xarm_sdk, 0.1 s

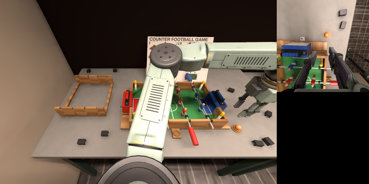R 524 -442 144, 0 0 -100, -100 -3 0, 36. Base. Head 0 46. Camera 236 0 548, 69 0 -72, 0 -100 0
arm.set_servo_cartesian([523.7, -442.0, 143.7, -179.9, 0.2, -88.0])
arm.set_gripper_position(257)
base.move(0.0, 0.0, 0.0)
head.move(0.0, 46.1)

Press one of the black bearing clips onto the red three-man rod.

arm.set_servo_cartesian([504.7, -466.0, 143.8, -179.9, -0.3, -103.0])
head.move(0.0, 46.0)
